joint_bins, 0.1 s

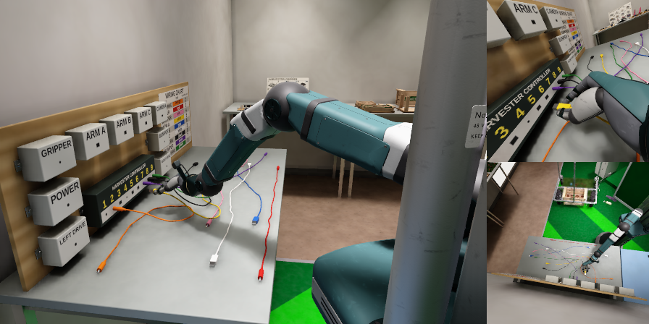R joints -32 68 70 -27 74, 730 468 80, 27 86 -44, 95 -31 0, 3, tips 16 34 124, 16 59 126, 6 45 63. Torso joints 635. Base. Camera -289 388 491, 93 -18 -31, -19 -98 -1

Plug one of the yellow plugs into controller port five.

126 136 114 135 128 0 128 128 128 128 128 128 128 128 128 128 128 128 128
